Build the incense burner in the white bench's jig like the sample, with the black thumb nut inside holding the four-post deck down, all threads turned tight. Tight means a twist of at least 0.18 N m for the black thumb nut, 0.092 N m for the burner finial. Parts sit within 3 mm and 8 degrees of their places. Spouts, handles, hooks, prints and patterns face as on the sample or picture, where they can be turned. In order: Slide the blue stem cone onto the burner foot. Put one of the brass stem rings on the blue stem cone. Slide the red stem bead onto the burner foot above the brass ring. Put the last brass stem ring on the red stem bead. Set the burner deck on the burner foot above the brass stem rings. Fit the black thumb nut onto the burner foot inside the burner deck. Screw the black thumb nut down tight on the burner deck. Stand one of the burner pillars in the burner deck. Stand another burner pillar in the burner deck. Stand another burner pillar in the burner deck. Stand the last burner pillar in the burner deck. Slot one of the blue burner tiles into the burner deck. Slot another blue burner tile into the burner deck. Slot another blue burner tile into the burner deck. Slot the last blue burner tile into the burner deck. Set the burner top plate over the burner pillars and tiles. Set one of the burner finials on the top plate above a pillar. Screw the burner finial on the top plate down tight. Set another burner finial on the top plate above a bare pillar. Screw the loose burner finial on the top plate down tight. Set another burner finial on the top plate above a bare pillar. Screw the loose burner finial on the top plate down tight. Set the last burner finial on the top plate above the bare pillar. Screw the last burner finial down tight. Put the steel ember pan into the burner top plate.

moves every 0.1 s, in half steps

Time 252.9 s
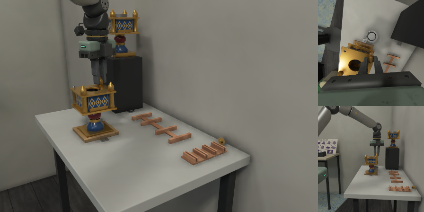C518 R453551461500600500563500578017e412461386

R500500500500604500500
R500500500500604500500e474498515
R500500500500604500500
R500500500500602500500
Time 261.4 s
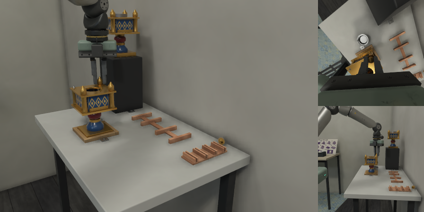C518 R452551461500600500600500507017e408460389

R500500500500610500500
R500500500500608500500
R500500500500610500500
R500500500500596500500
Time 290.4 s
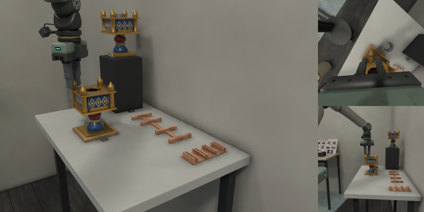C518 R435551449500600500518500598026e403452375

R500500500500392500500
R500500500500394500500
R500500500500394500500e511500493
R502500501500392500500
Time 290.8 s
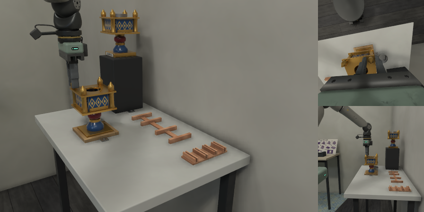C518 R435551449500600500441500581026e407452374

R500500500500410500500
R501500498500452500500
hold
R499500502
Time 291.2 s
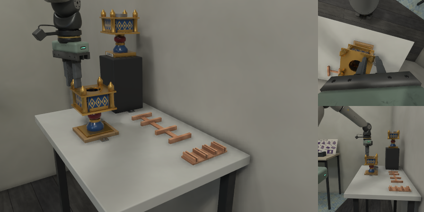C518 R435551449500600500419500558026e408452373

R500500500502500501500
R500500500
hold
R499500502500500500475
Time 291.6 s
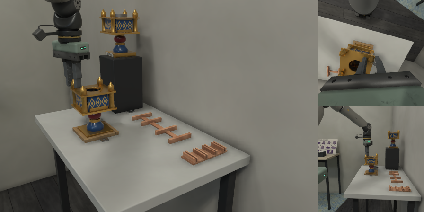C518 R435551449500600500419500558020e409452372

R500500500
hold
hold
R500500500500518500500
R500500500500560500500
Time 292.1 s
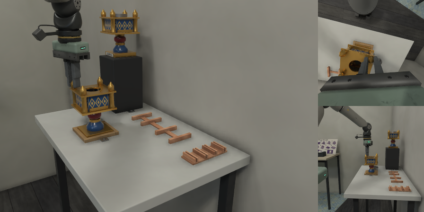C518 R435551449500600500422500563016e408452373

R500500500500592500500
R500500500500604500500
R500500500500606500500
R500500500500608500500
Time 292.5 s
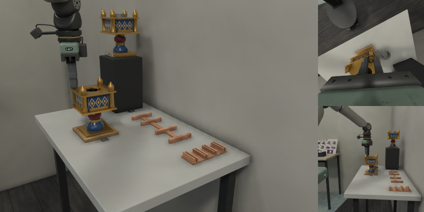C518 R435551449500600500485500599016e405452374

R500500500499608502500
R500500500499608502500
R500500500500606500500
R500500500500606500500
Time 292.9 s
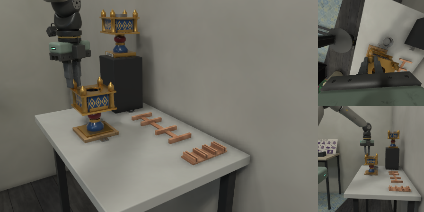C518 R435551449500600500562500579016e401451376

R500500500500608500500
R500500500500608500500
R500500500500608500500
R500500500500606500500
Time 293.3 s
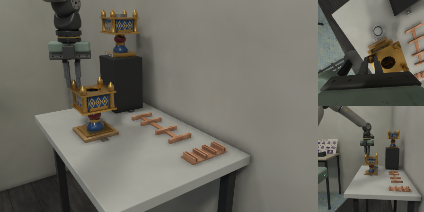C518 R435551449500600500600500509016e398451377

R500500500500606500500
R500500500499608502500
R500500500499608502500
R502500501500606500500e480502512
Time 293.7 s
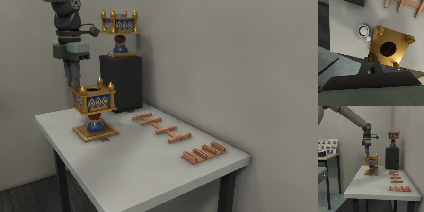C518 R435551449500600500575500434016e395451379

R502500501500606500500
R502500501500608500500
R502500501500608500500
R500500500500608500500
